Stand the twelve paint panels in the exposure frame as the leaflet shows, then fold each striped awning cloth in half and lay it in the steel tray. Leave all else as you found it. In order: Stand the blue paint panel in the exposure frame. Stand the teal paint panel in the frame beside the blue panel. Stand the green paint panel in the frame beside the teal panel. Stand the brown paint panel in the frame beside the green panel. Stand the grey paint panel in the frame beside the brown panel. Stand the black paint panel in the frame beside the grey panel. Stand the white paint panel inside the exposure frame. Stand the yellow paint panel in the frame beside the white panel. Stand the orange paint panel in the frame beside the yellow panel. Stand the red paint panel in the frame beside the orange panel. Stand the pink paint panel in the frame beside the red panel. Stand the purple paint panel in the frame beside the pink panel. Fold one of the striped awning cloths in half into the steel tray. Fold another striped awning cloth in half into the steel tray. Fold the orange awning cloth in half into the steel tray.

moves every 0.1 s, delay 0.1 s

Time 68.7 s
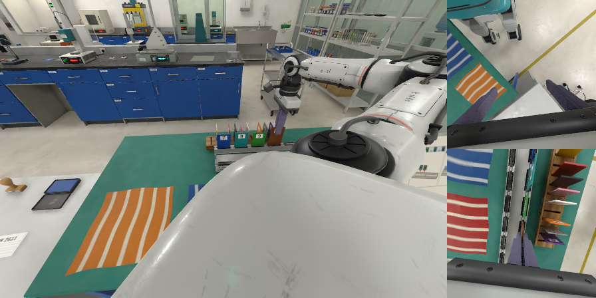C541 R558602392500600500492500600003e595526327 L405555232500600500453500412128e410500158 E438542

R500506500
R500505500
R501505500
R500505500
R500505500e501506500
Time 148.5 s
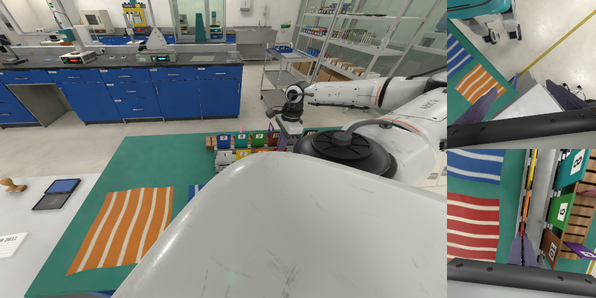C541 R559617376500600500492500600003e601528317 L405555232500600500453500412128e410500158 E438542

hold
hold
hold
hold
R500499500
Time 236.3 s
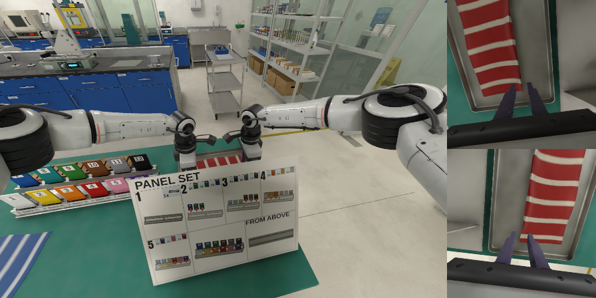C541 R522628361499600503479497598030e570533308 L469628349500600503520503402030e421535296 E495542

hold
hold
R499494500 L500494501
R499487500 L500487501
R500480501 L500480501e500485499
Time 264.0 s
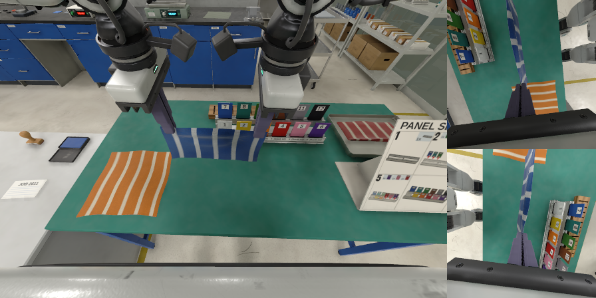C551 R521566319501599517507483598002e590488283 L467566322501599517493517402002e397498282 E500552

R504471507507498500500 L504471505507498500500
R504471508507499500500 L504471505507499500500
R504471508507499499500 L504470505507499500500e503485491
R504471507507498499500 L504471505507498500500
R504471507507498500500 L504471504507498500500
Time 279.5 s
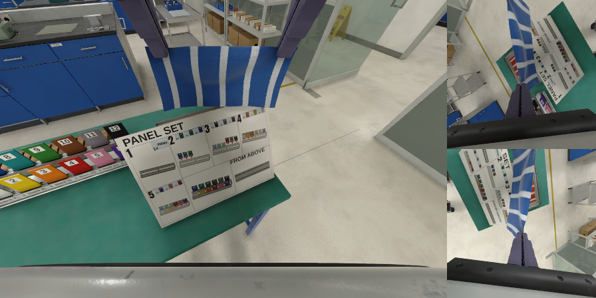C551 R526528329499588547499453588002e597478267 L472528328499588547501547412002e404482275 E500552

B495500559
B496500553
R501500500 B496500545
B497500537
R501500500 L501500500 B498500529
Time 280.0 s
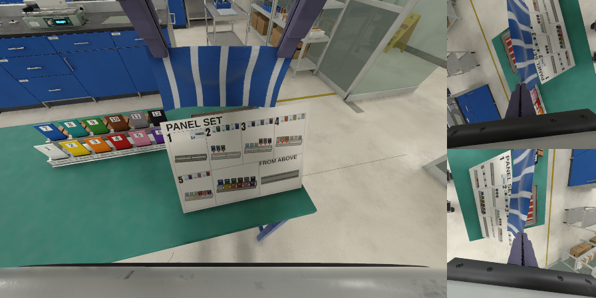C551 R526528329499588547499453588002e596478268 L472528328499588547501547412002e403482274 E500552

R501500500 B498500520
L501500501 B499500511
R501500499
R501500500 L501500500
L501500500500501500500
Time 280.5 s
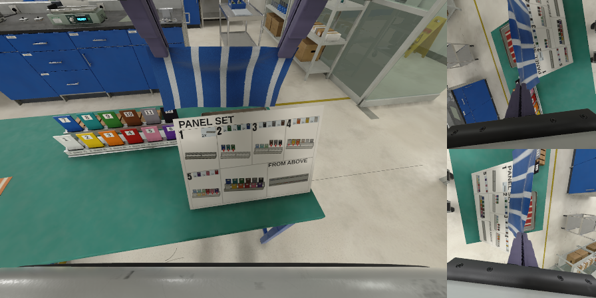C551 R526528328499588547499453588002e596478269 L472528328499588547501547412002e403482273 E500552

hold
L499500500500500500500
hold
L500500500
hold
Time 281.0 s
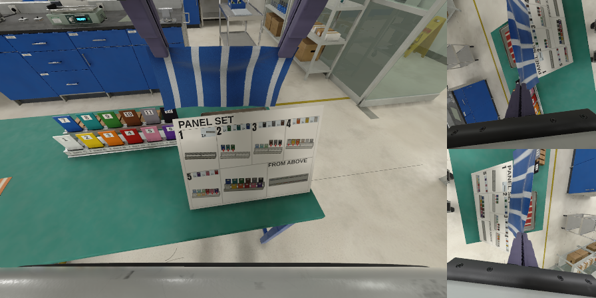C551 R526528329499588547499453588002e596478269 L472528328499588547500547412002e403482273 E500552

hold
hold
hold
hold
B504500500
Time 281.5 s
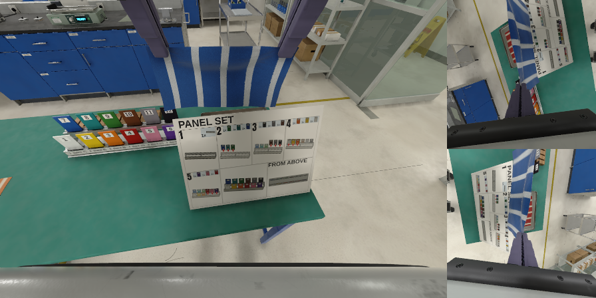C551 R526528329499588547499453588002e596478269 L472528328499588547500547412002e403482273 E500552

B517500500
B531500500
B539500500
B537500500
B525500500
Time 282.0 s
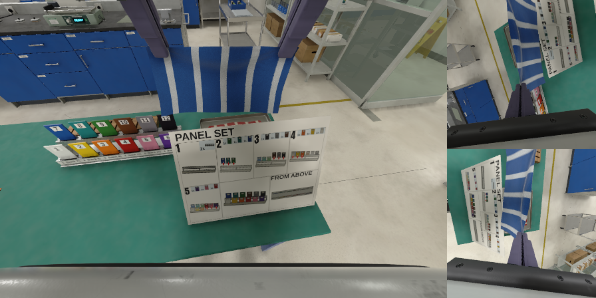C551 R526528328499588547499453588002e596478266 L472528328499588547500547412002e403482270 E500552

hold
hold
hold
hold
hold
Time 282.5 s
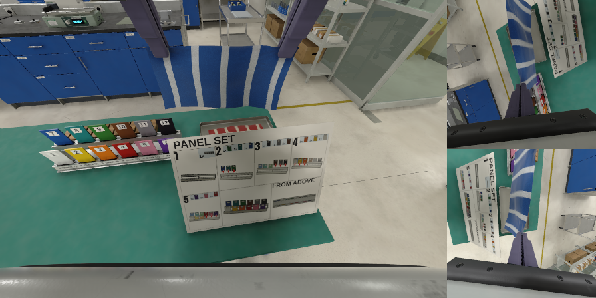C551 R526528329499588547499453588002e596478269 L472528328499588548500548412002e403482273 E500552

hold
hold
hold
hold
hold
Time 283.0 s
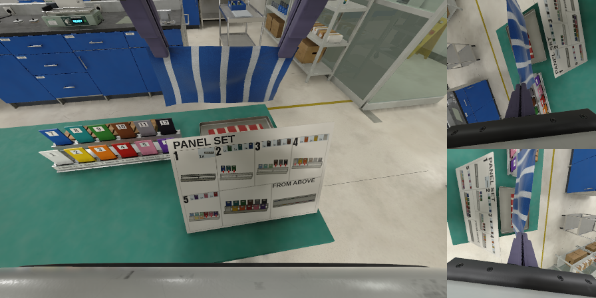C551 R526528329499588547499453588002e596478269 L472528328499588547500547412002e403482273 E500552

hold
hold
hold
hold
hold
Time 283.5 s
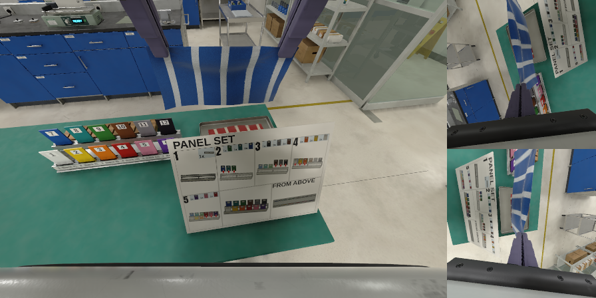C551 R526528329499588547499453588002e596478269 L472528328499588547500547412002e403482273 E500552

hold
hold
hold
hold
hold
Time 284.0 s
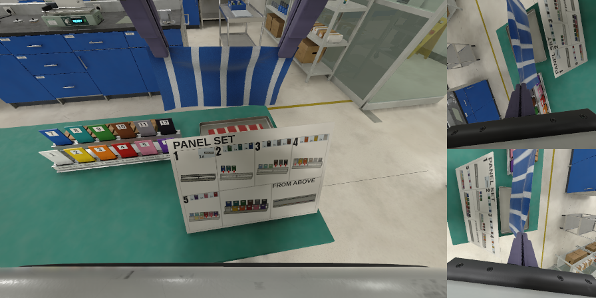C551 R526528329499588547499453588002e596478269 L472528328499588547500547412002e403482273 E500552

hold
hold
hold
hold
hold
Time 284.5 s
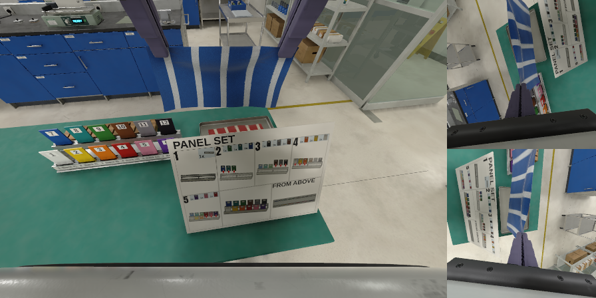C551 R526528329499588547499453588002e596478269 L472528328499588547500547412002e403482273 E500552

hold
hold
hold
hold
hold
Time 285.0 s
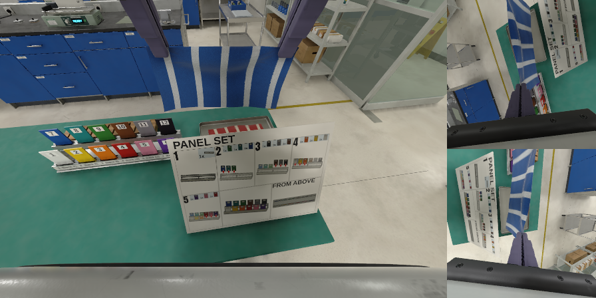C551 R526528329499588547499453588002e596478269 L472528328499588547500547412002e403482273 E500552

hold
hold
hold
hold
hold
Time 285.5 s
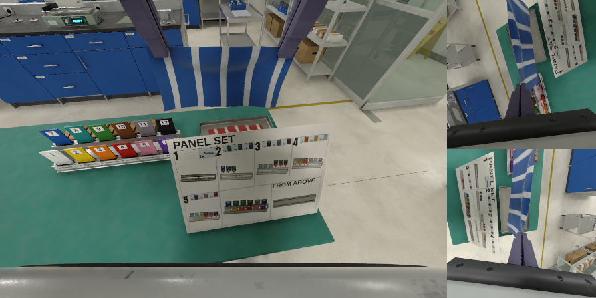C551 R526528329499588547499453588002e596478269 L472528328499588547500547412002e403482273 E500552

hold
R504500504 L504500503
R509500509500499500500 L509500507500499500500
R515500513500498500500 L515500511500498500500
R519500516500498500500 L519500513500498500500
R521500519500498500500 L521501514500498500500
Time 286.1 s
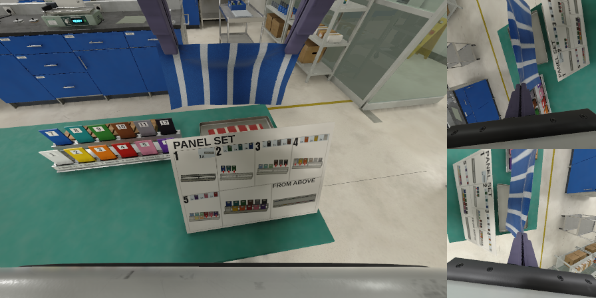C551 R531528333498588547498453588002e598480269 L477528332498588547502547412002e407481275 E500552

R521500521500498500500 L521501516501498500500
R521501522500498500500 L521500517501498499500
R520502522501498499500 L521501518500497499500
R518503524501498499500 L518503520
R515506526500497500500 L515506521501498500500
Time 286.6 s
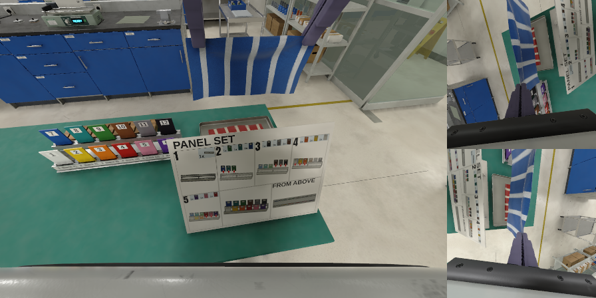C551 R542528345497588547494453588002e604486271 L488528341496589546506547412002e421481281 E500552

R510509527e499506508 L510509523501498500500
R505511527501498500500 L505511524501498500500
R500512527 L500512524
R497513527500498500500 L498513524500498499500
R496514526 L497515523
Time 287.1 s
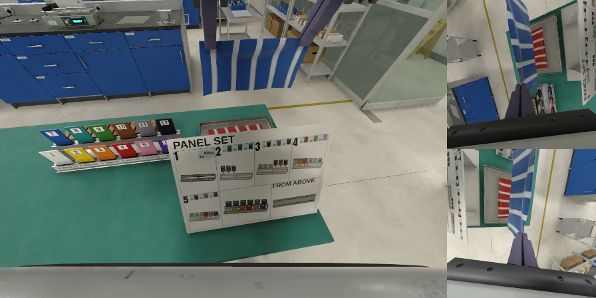C551 R546534359495588546491453588002e602490276 L492534354495588547509547412002e429484287 E500552

R496515526501499500500 L496515523500499500500
R496514526501499500500 L496514524501499500500
R495514526501498500500 L496514523501498500500
R495514526 L496514523
R496514526501499500500 L497514524500499500500
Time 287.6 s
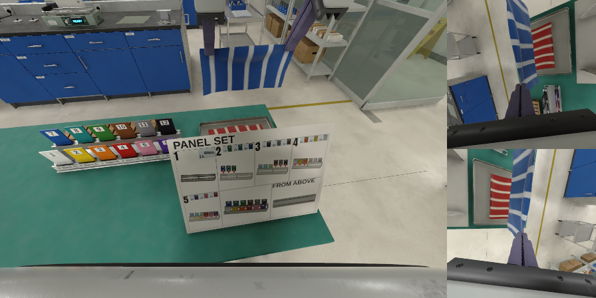C551 R543542374493588546488453588002e596495285 L490542367494588547511547412002e432491292 E500552

R496515525 L496515523500498500500
R496516525500498500500 L496516522
R497518523 L497517521501499500500
R496520520 L497520519
R497522517 L498523516
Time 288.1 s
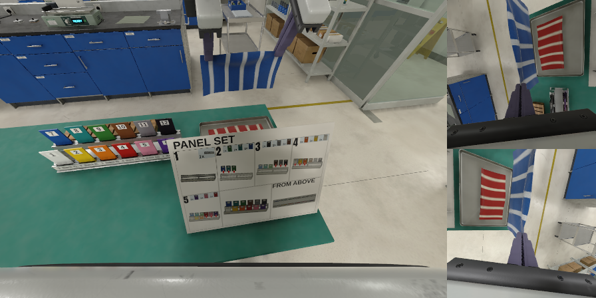C551 R541551387492589546487454588002e587501293 L488551379493588546513547413002e437498297 E500552

R498525514501499499500e492510507 L498525513500499500500
R499527510 L499526509e503510504
R499527507 L499527506
R499527505 L499527505
R499528505 L499529505
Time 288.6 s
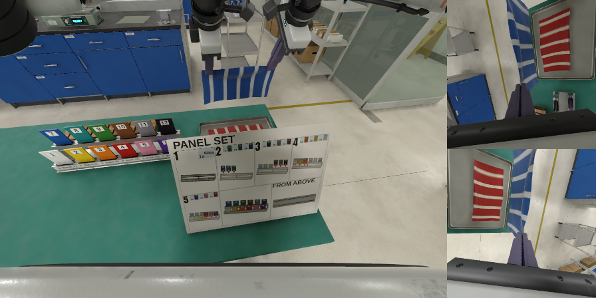C551 R540566393493588546485453587002e584507298 L487565385492588546514547413002e439505300 E500552

R499529505 L499528505
R499528505 L499529504
R499528504 L499528505
R499528504 L500528505
R500526505 L500526504500500499500
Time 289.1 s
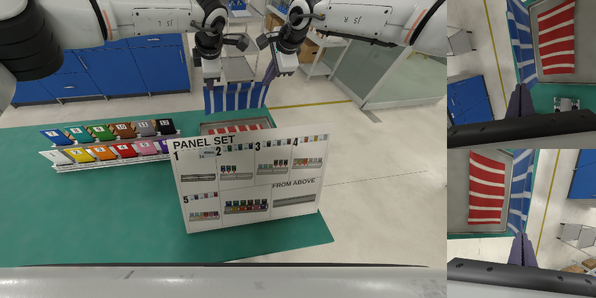C551 R539581396493588546485453587002e583515300 L486581388492588546514547413002e439513303 E500552

R500524504 L499524504
R499519502 L499519503
R499513502 L500514502
R500507501 L500506501
L500502500
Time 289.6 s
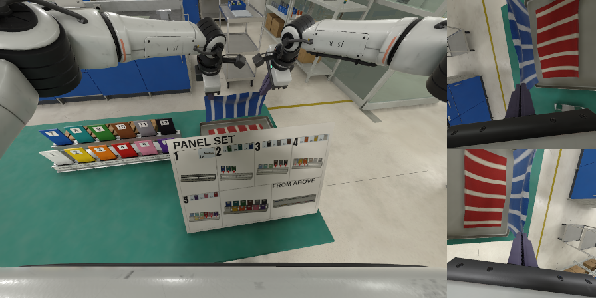C551 R539592398493588546485453587002e581521302 L486592389493588546514547413002e440519304 E500552

R500500500
hold
hold
hold
Re496491499
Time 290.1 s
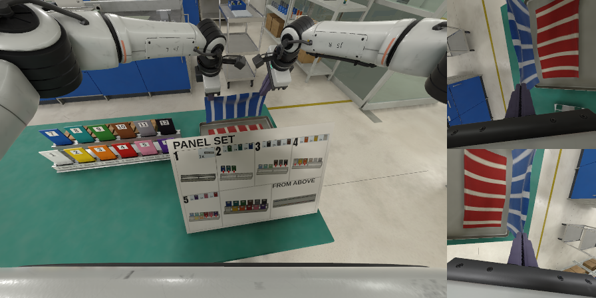C551 R539592398493588546485453587002e581521302 L486592389493588546514547413002e440519304 E500552

Re492484499
Re491484499
Re491486499
Re490486499
Re491489499
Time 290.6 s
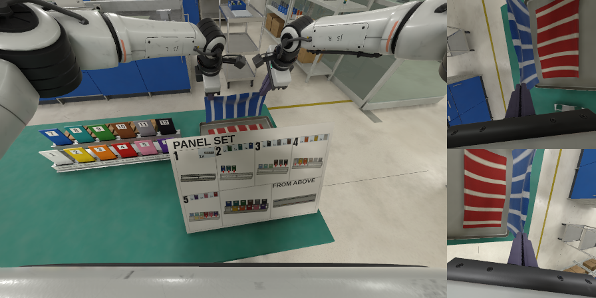C551 R539592398493588547486453587002e578515302 L486592389493588546514547413002e440519304 E500552

hold
hold
hold
hold
hold
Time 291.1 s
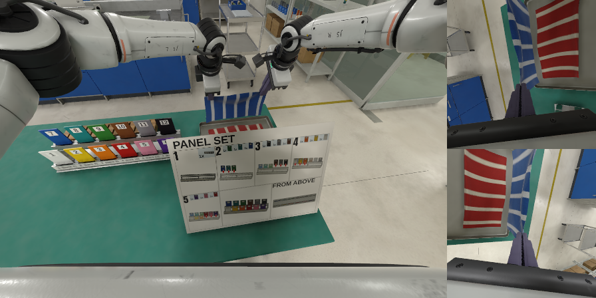C551 R539592398493588546485453587002e575512301 L486592389493588546514547413002e440519304 E500552

hold
R500503500 L500503500
R500505499 L500505500
R500508499499500500500 L500508499
R500509499e503509502 L500509499
R500511499e505511502 L500511499499500500500
R501512499e504510502 L500512498
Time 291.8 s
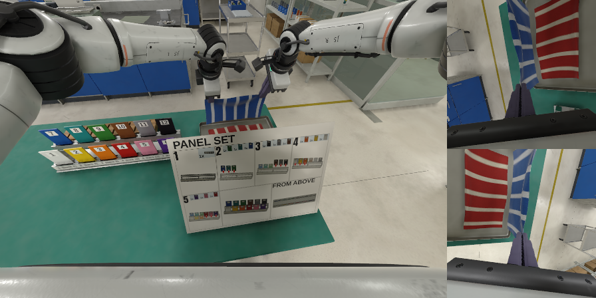C551 R539595397493589546486454588002e576514302 L486595389493588546514547413002e440521305 E500552

R501512498499500500500e503509501 L500512497499500500500
R500511496e504508501 L500511497
R500510495499500500500e504505500 L501511495499499500500
R501510493498500500500e504505500 L501510493498499500500
R502510492498500500500e506506500 L501509492498500500500
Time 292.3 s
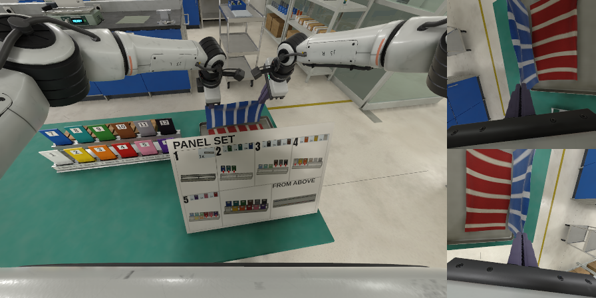C551 R539601396493589544486455588002e578519302 L486601387493589545515545412002e440523305 E500552

R502509492498500499500e506505499 L501509492498500499500
R501508492498500499500 L501509492498500499500
R500509491497500500500 L501509492497500500500
R501509491497500500500 L502509492497500500500
R502509492497500500500 L502508492497500499500
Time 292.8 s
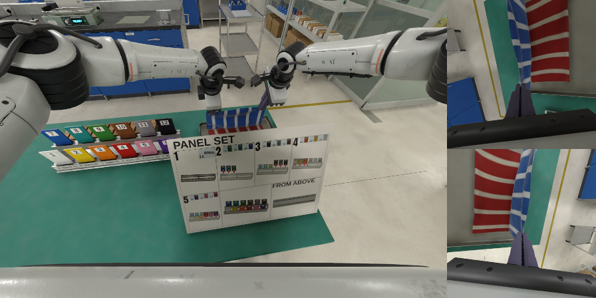C551 R540607391493591541486459590002e580521302 L487607383493591541515541410002e439525305 E500552

R502509492497500499500 L501509491497500499500
R501509492497500499500 L501509492497500499500
R501509492497500499500 L502509492497500500500
R501509492497500500500 L502509491497500500500
R502509491496500500500 L502509491497500500500
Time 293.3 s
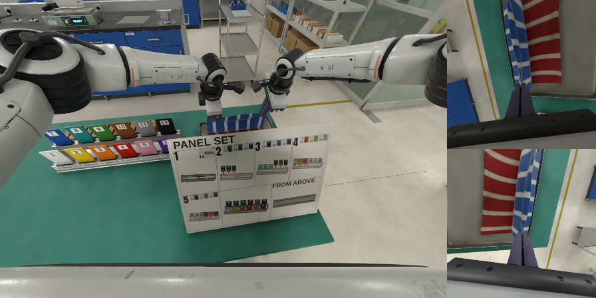C551 R541611387495593536485464592002e581523302 L488611378494593536515536408002e439527306 E500552

R502509491496500500500 L501509492496500499500
R501509492497500499500 L501509492496500499500
R501509492497499499500 L501509492497500500500
R501508492497499499500 L501509491497500500500
R502508492497500500500 L502508491497500499500
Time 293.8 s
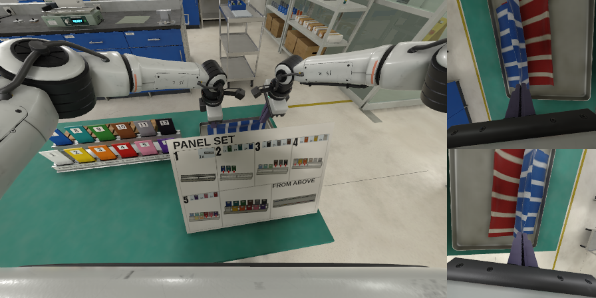C551 R542617382495595530485470594002e581524303 L488616374495595530515531406002e439529306 E500552

R502509491497500500500 L501508492497500499500
R501509491497500500500 L501509492497500500500
R501509491497500499500 L501509492497500500500
R501509491497500499500 L502508491497500500500
R501508491497500500500e504506499 L502508491
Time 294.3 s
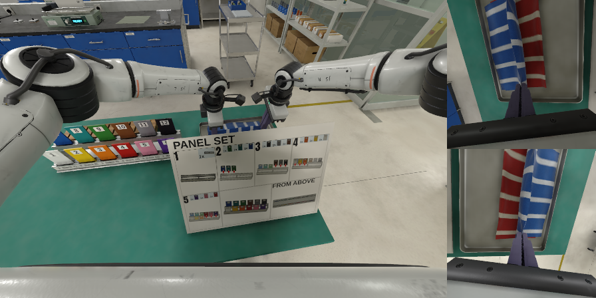C551 R543621378496597525485475596002e582526303 L489621369496597525515525404002e438532306 E500552

R502507491498500500500e505507500 L502508491498500499500
R502507492498500500500e504504499 L501507491
R501507492e504503499 L501506492498500500500
R501505493 L500505494
R501504496499500499500 L501504495
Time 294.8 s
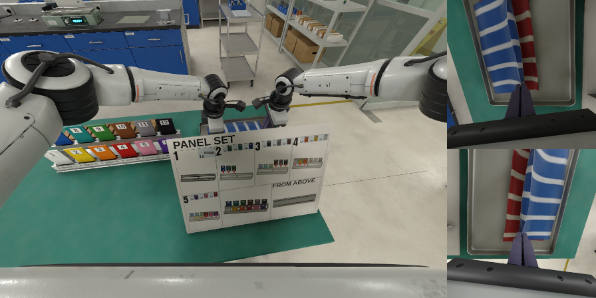C551 R543625373496598521485479596002e584528302 L490625365496598522515522404002e438533306 E500552

hold
R500501499
hold
hold
hold
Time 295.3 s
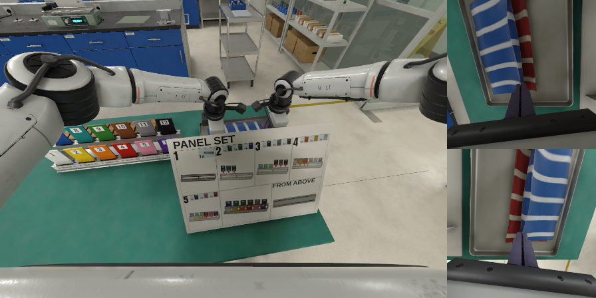C551 R544626372497598520485479597002e584529302 L490626363496598521515521404002e438533306 E500552

R500500497499500500500 L500501497498499499500
R501500495497500500500 L500502494496499499500
R502500494497500500500 L500502492496500499500
R502501493497500500528 L500501493496500499528
R502501494497500500500 L500501494
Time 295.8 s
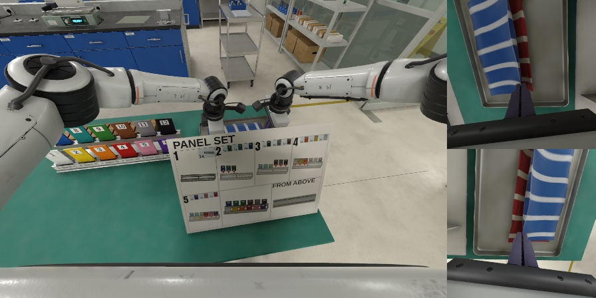C551 R544626370497598517485483597002e585529302 L490627361498599516516517403002e437534306 E500552

R501500496497500499500 L500500496497500500500
R501500497497500499500 L500500496
R501500496 L501500496498500499500
R500500495498500500500 L501499496497500499500
R500498496498500500500 L501498496
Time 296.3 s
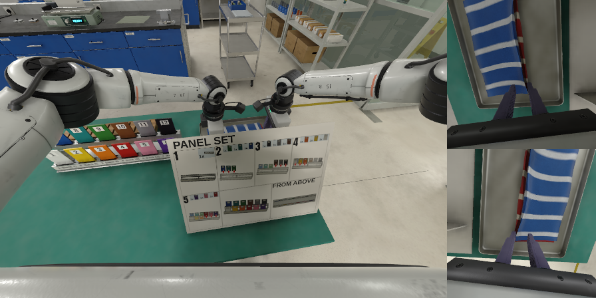C551 R545627367498599512484487598030e585529302 L490627358499599512517512402030e437534306 E500552

R500497496498500500500 L501497496498500500500
R501495496 L500495497
R501492497499500499500 L500492497
R501488498 L500489497
R500483498500500500500 L500483498e497486499
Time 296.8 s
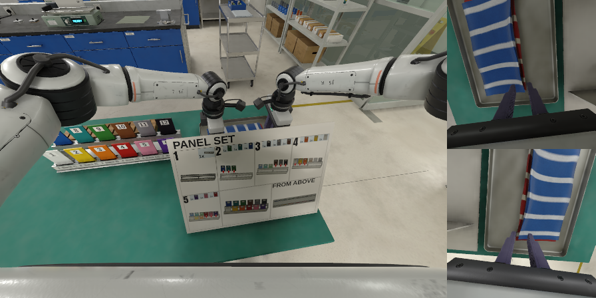C551 R545624365498600510484490598030e585527302 L491624356499600509517510402030e436533306 E500552

R500477499501500501500 L500477499501500500500
R500472501502500501500 L500472501502500501500
R500471502503500500500 L500470502502500501500
R500470503503500500500 L500470503503500500500
R499469503502500500500 L500470503503500500500
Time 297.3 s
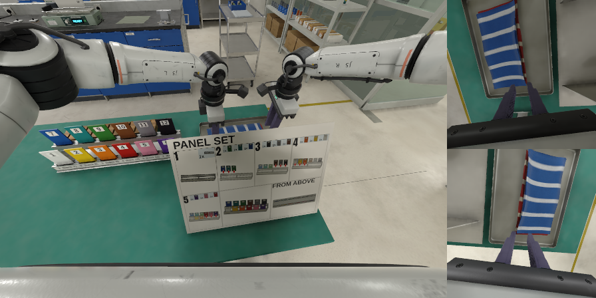C551 R545610365498599514485486598030e589520299 L491610357498599512516513402030e434525305 E500552

R499469502502500501500 L500469502502500501500
R500469502503500501500 L499469502502500501500
R500470503503500500500 L500469503503500500500
R499469503503500500500e501484494 L499469503503500500500
R499469503503500500500e501485494 L499470503503500501500
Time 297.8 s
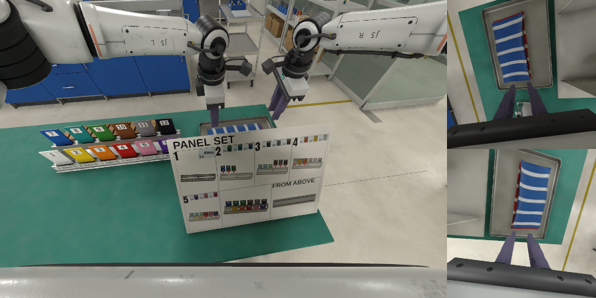C551 R545593367497598519485481597030e591512296 L491593358498598518516518403030e432516303 E500552

R500470503502500500500e500486494 L500470503503500501500
R500475503502500501500 L501475503503500501500
R500481503503500501500 L499481503502500501500
R500490501 L500490502501500500500
L500497500
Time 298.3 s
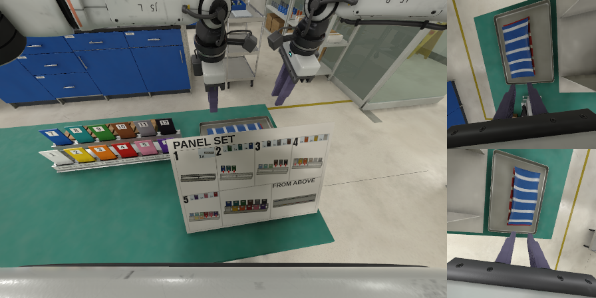C551 R545579368496597524485476596030e592505293 L490579360496597523516523404030e432508301 E500552

hold
hold
R500493499500500500516 L500493499500500500516
R499485497 L499485498
R498476495499501500500 L498476497500501500500
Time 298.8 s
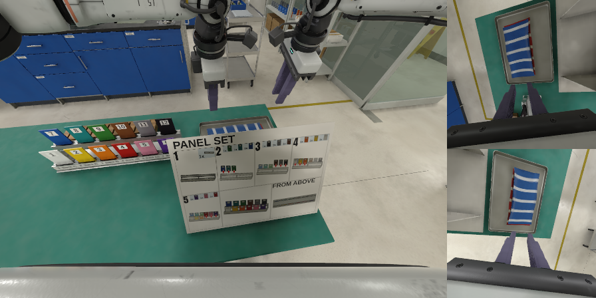C551 R545577368496597524485476596032e592504292 L490577359497597523516523404030e431507300 E500552

R497471494 L498471496499502500500
R498467493499501499500 L498467496
R498465492498501499500 L497465495499501500500e501483492
R495465488498502500500 L495465491499502500500
R493469482498502500500 L493468487498502500500
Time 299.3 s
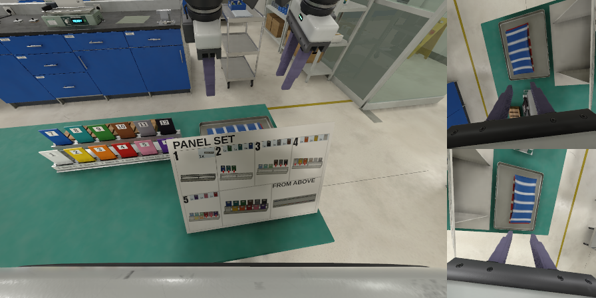C551 R543559364497598521487478597046e591498290 L489560357497598522513522403046e431500297 E500552

R489477475498503499500e498482489 L489476480498503500500
R486485469498503499500 L486485474498503500500
R484492465498503499500 L483492471498503500500
R484495463498504500500 L483495471497504500500
R484497463497504500500 L483497471497504500500
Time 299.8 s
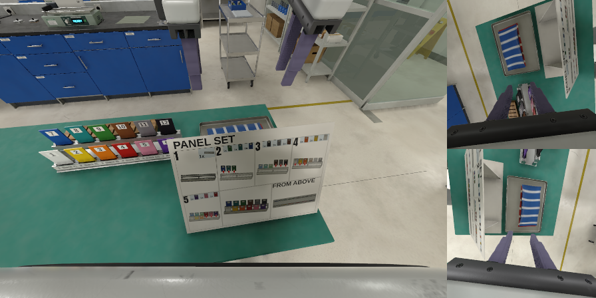C551 R536550348499598519492481598046e591490284 L482550344499598519508519402046e421494292 E500552

R484497464497503500500 L484496470498503500500
R484496466497503500500e499489490 L484496471498503500500
R486496469498503500500e498489491 L486497474497503501500
R489498475498502500500e498492494 L489498480
R492499482498501500500 L492498486498502500500
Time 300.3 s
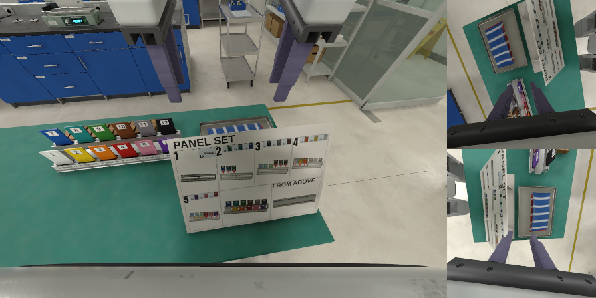C551 R528548330500599515498485599046e591484279 L474548329500599515502515401046e408493286 E500552

R496500491 L496499493
R498500497 L499500498
hold
hold
hold
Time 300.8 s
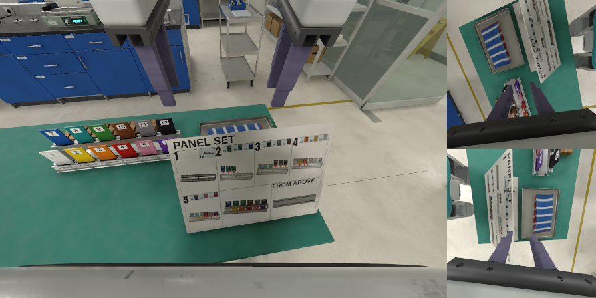C551 R526548326500599514499486599046e590483278 L472548326500599514500514401046e405493284 E500552

B499500496
B498500490
B498500482
B497500475
R501500500500501500500 B496500468
L501500500 B495500461
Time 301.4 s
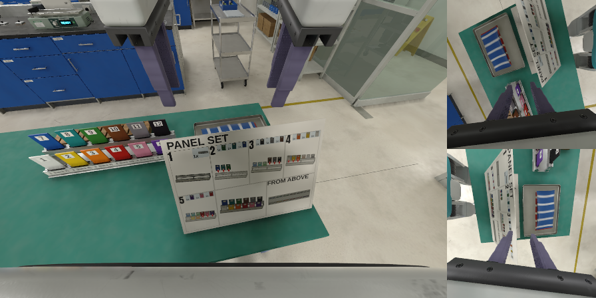C551 R526548326500599514499486599046e591483278 L472548326500599514500514401046e405493284 E500552

B494500454
R501500500 B493501448
B492501443
B491500438
B491500434
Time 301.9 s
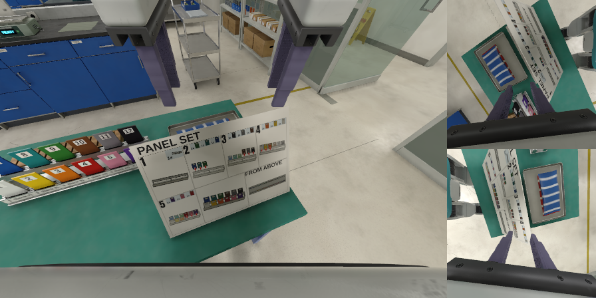C551 R527548326500599514500486599046e591483278 L472548326500599514500514401046e405493284 E500552

B491501429
L501500500 B490501425
B489501423
R501500499 B489501421
B489501419
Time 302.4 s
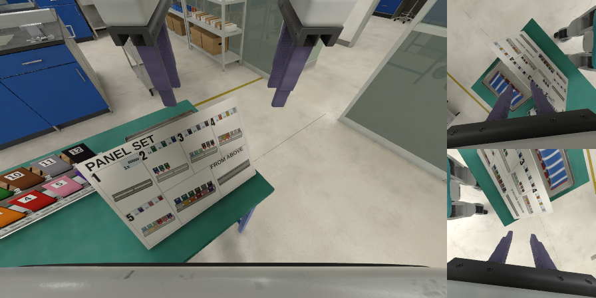C551 R527548326500599514500486599046e591483278 L472548326500599514500514401046e406493284 E500552

B489500418
B489500417
B490501418
B490501419
B489501421
